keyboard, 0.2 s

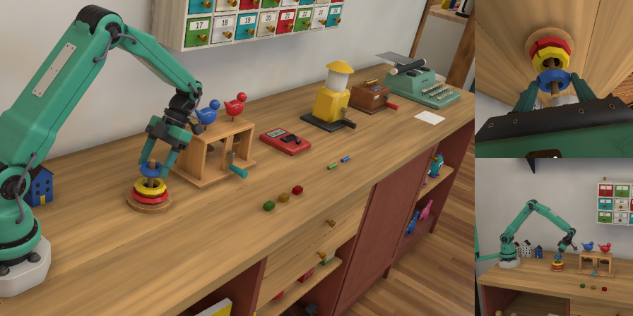R -114 652 1142, -29 88 -37, 79 0 -62, 65. Camera 1636, 7 46 89, 99 -16 0

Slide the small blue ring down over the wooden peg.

> f13 x10
